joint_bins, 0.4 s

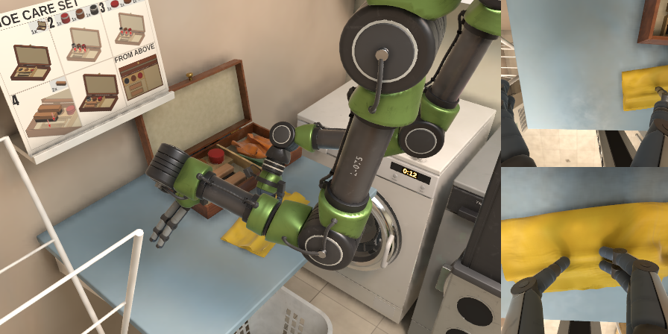R joints -21 6 75 40 -73 93, 468 0 903, 5 1 -100, 14 -99 0, 43, tips 0 -31 146, 12 29 146, -12 29 147. L joints 16 2 102 41 -106 78, 492 258 1030, 17 1 -98, -7 -100 -2, 126, tips 0 103 127, 12 -101 129, -12 -101 130. Torso joints 839. Base. Camera -179 808 1815, 53 -61 -59, -75 -66 -1

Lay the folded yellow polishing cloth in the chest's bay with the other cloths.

128 129 123 129 131 125 87 128 128 128 128 128 128 128 128 128 128 128 128 128 128 128 255 128 128 128 128 128 128 128 128 128 128 128 128 128
